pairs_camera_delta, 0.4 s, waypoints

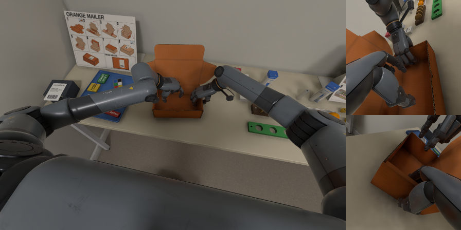R 149 -63 785, 0 49 87, -100 -5 3, 14, tips 17 40 122, 26 69 124, 6 70 124, -15 71 120. L -2 -87 692, 2 42 91, -89 41 -18, 39, tips 17 -8 124, 27 -84 126, 6 -44 73, -13 -40 65. Base. Camera 672, 0 -50 -87

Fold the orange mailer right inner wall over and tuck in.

R: position x=-1 y=+1 z=+1 rotation rx=+0.0 ry=+0.2 rz=-0.1 grip=-14 thumb thumb_x=+3 thumb_y=+19 thumb_z=-9 index index_x=-1 index_y=-11 index_z=-3 middle middle_x=+0 middle_y=-5 middle_z=-1 ring ring_x=+0 ring_y=-1 ring_z=+0 | L: position x=+22 y=+36 z=-22 rotation rx=+5.4 ry=-1.9 rz=-13.7 grip=+9 thumb thumb_x=+0 thumb_y=+6 thumb_z=-1 index index_x=+1 index_y=-7 index_z=-1 middle middle_x=+0 middle_y=+0 middle_z=+1 ring ring_x=+0 ring_y=+0 ring_z=+1 | base forward=+0 left=+0 turn_left=+0.0
